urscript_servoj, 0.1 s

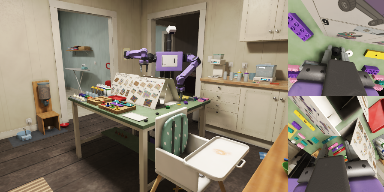R joints 145 81 45 126 -40 -114 63, 390 -324 311, 0 0 -100, 30 -96 0, 55. L joints 87 10 55 67 -60 -66 26, 549 62 29, 0 0 -100, -72 -70 0, 29. Torso joints 834. Base. Camera 2492 -322 504, -97 0 -22, 0 100 0
servoj([2.5310, 1.4126, 0.7925, 2.2076, -0.7006, -1.9982, 1.1069]) # right
rq_move(106) # right
servoj([1.5156, 0.1769, 0.9633, 1.1625, -1.0393, -1.1536, 0.4533]) # left
rq_move(177) # left
set_torso([0.834])
set_base([0.000, 0.000, 0.0000])

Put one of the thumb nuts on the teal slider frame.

servoj([2.5298, 1.4142, 0.7917, 2.2106, -0.7044, -1.9962, 1.1075]) # right
servoj([1.6651, 0.2638, 0.9740, 1.3449, -0.9850, -1.2234, 0.5595]) # left
rq_move(198) # left
set_torso([0.836])
